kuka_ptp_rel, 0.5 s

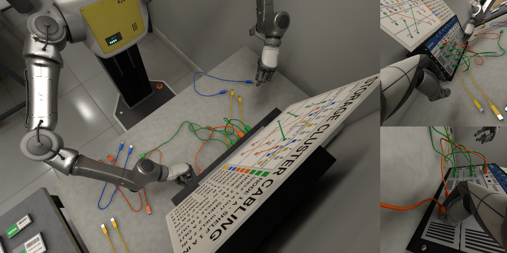R joints 58 51 -82 74 -42 11 60, 758 -161 61, 71 2 -71, -1 100 3, 3, tips 16 37 133, 17 64 136, 7 48 68, -11 47 60. L joints 96 85 -132 104 21 19 68, 621 348 194, 14 -21 -97, -66 71 -25, 11, tips 15 -31 134, 16 -70 135, 7 -47 80, -11 -43 71. Torso joints 694. Base. Camera 830 -219 941, -29 24 -93, 65 76 -1

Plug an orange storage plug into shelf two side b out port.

R: PTP_REL {A1 0.46, A2 -0.19, A3 -0.50, A4 0.03, A5 -0.05, A6 -0.29, A7 0.47}
R: GRIP(0.0)
L: GRIP(11.7)
